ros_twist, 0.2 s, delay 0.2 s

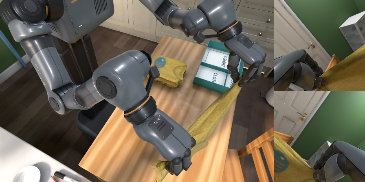R 650 -302 1146, 26 -5 -96, 95 -16 27, 1, tips 15 33 125, 24 50 125, 6 51 126, -13 48 121. L 710 7 1146, 26 -5 -96, -95 17 -26, 0, tips 16 -37 124, 24 -52 125, 6 -52 125, -13 -47 121. Base. Camera 644 -441 1541, -35 49 -80, 83 56 -1

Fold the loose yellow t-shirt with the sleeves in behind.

right_twist: {linear: {x: 0.000, y: 0.000, z: 0.000}, angular: {x: 0.00, y: 0.00, z: 0.00}}
right_gripper: {position: 0.000}
right_thumb: {thumb_x: 0.000, thumb_y: 0.000, thumb_z: 0.000}
right_index: {index_x: 0.000, index_y: 0.000, index_z: 0.000}
right_middle: {middle_x: 0.000, middle_y: 0.000, middle_z: 0.000}
right_ring: {ring_x: 0.000, ring_y: 0.000, ring_z: 0.000}
left_twist: {linear: {x: 0.000, y: 0.000, z: 0.000}, angular: {x: 0.00, y: 0.00, z: 0.00}}
left_gripper: {position: 0.000}
left_thumb: {thumb_x: 0.000, thumb_y: 0.000, thumb_z: 0.000}
left_index: {index_x: 0.000, index_y: 0.000, index_z: 0.000}
left_middle: {middle_x: 0.000, middle_y: 0.000, middle_z: 0.000}
left_ring: {ring_x: 0.000, ring_y: 0.000, ring_z: 0.000}
cmd_vel: {linear: {x: 0.027, y: 0.000}, angular: {z: 0.00}}
